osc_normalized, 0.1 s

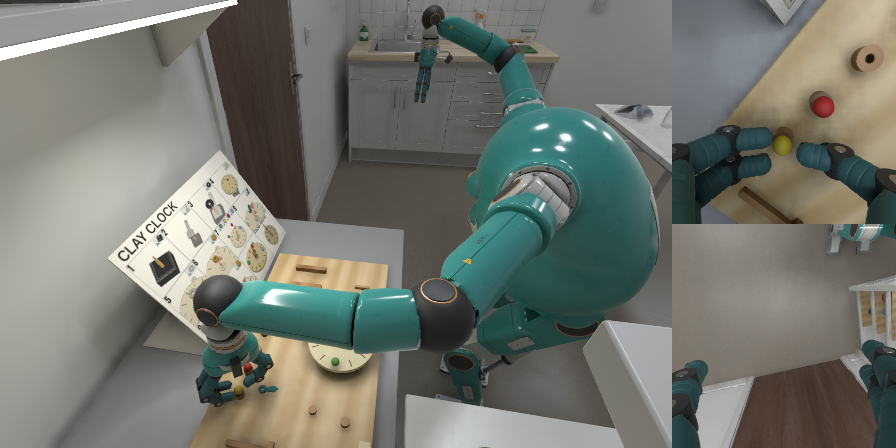R 386 -471 263, 0 0 -100, 0 100 0, 126, tips 0 -75 146, 12 74 147, -12 74 147. L 502 621 33, 5 7 -100, -64 -76 -9, 18, tips 0 18 129, 12 -17 131, -12 -17 131. Base. Camera 208 841 645, 30 -73 -61, -93 -36 -3

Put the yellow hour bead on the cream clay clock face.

[0.000, 0.000, 0.000, 0.000, 0.000, 0.000, -1.00, 0.000, 0.000, 0.000, 0.000, 0.000, 0.000, 0.000, 0.000, 0.000, 0.001, 0.000, -0.011, 0.000, 0.000, 0.000, 0.72, 0.000, 0.000, 0.000, 0.000, 0.000, 0.000, 0.000, 0.000, 0.000, 0.000, 0.000, 0.000]
